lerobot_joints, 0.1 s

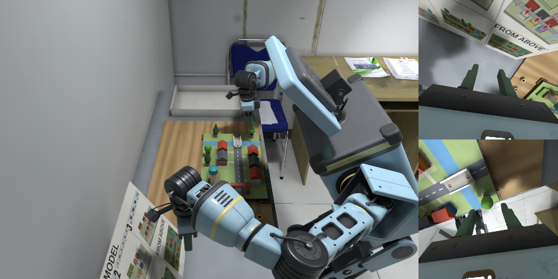R joints 125 78 -80 130 -70 104 -115, 339 -342 108, -20 4 -98, -17 -99 -1, 56. L joints 139 48 -94 86 101 -99 49, 567 312 162, 0 0 -100, 18 -98 0, 43. Torso joints 334. Base. Camera 481 906 952, 3 -80 -60, -100 -3 -1
{"right_j1.pos": 125.0, "right_j2.pos": 78.4, "right_j3.pos": -79.9, "right_j4.pos": 130.1, "right_j5.pos": -70.3, "right_j6.pos": 104.3, "right_j7.pos": -115.4, "right_grip.pos": 51, "left_j1.pos": 138.7, "left_j2.pos": 47.8, "left_j3.pos": -93.8, "left_j4.pos": 86.0, "left_j5.pos": 100.5, "left_j6.pos": -99.2, "left_j7.pos": 48.8, "left_grip.pos": 40, "t1.pos": 334.4, "forward.pos": 0.0, "left.pos": 0.0, "turn_left.pos": 0.0}

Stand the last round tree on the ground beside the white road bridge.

{"right_j1.pos": 129.1, "right_j2.pos": 79.5, "right_j3.pos": -75.0, "right_j4.pos": 132.2, "right_j5.pos": -67.7, "right_j6.pos": 107.4, "right_j7.pos": -113.4, "right_grip.pos": 54, "left_j1.pos": 138.7, "left_j2.pos": 47.9, "left_j3.pos": -93.8, "left_j4.pos": 86.1, "left_j5.pos": 100.5, "left_j6.pos": -99.2, "left_j7.pos": 48.9, "left_grip.pos": 40, "t1.pos": 334.4, "forward.pos": 0.0, "left.pos": -0.2, "turn_left.pos": 0.0}
